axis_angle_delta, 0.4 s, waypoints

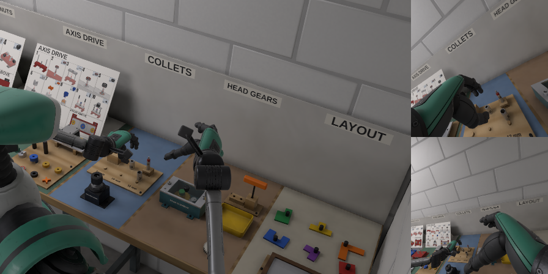R 432 -43 483, -4 85 -52, 94 21 27, 96, tips 15 -12 123, 21 106 124, 4 106 125, -13 107 122, -28 104 102. L 541 370 138, 42 13 -90, -76 -48 -43, 45, tips 15 -17 124, 24 -76 125, 7 -77 125, -10 -41 65, -21 -39 59. Base. Camera -179 -760 1148, 57 60 -57, 77 -63 10

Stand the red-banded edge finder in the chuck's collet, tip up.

right position: 0.0 0.0 0.0; thumb: 0.0 0.0 0.0
left position: 7.9 0.3 -1.5; rotation: -0.35 0.88 0.31 26.4; gripper: 4.5; thumb: 0.0 0.0 0.0; middle: 0.0 0.0 0.0; ring: 0.0 0.0 -0.1; little: 0.0 0.0 0.0
base: 0.0 0.0 0.0
